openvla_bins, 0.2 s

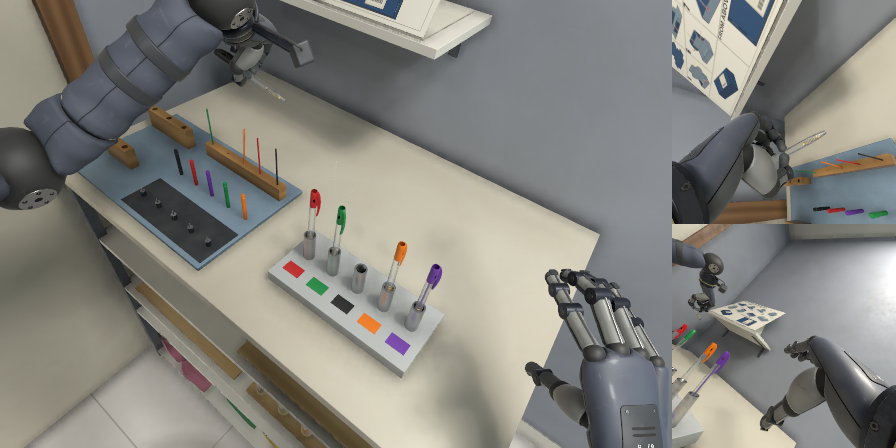R 227 112 432, -9 -37 92, 5 -93 -37, 96, tips 15 -12 123, 21 106 124, 4 106 125, -13 107 122, -28 104 102. L -143 -238 649, -37 42 83, -37 75 -54, 0, tips 17 -37 106, 19 -54 108, 7 -45 64, -10 -42 57, -21 -41 52. Base. Camera 553, 8 -68 -72

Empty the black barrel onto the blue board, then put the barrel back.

128 128 128 128 128 128 255 128 128 128 128 128 128 128 128 128 128 128 128 128 128 128 115 120 142 128 123 100 0 128 128 128 128 128 128 128 128 128 128 128 128 128 128 128 128 128 128
